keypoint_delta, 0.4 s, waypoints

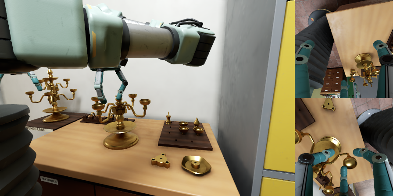R -133 79 464, 1 100 3, -93 2 -36, 51, tips 0 -33 146, 29 16 146, -29 17 146. L -484 46 550, 28 95 -13, -7 15 99, 142, tips 0 82 147, 71 -41 147, -71 -41 147. Base. Camera 1198, 0 18 98, 100 2 0

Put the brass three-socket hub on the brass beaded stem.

R628613471501501485495499504t500500500i500500501m500500500 L502500500499500499499499499 B500500500
